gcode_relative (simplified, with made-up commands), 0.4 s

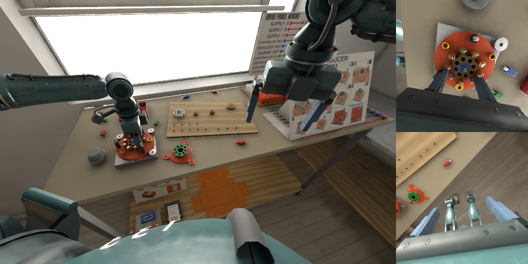R 408 -86 219, 0 0 -100, 0 -100 0, 110. L 405 319 46, 0 0 -100, 85 53 0, 60. Base. Camera 109 21 426, 71 19 -68, 26 -97 0

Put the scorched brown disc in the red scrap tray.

T2 G91 G1 X0.2 Y1.0 Z0.2 A0.0 B0.0 C0.0 S50.3
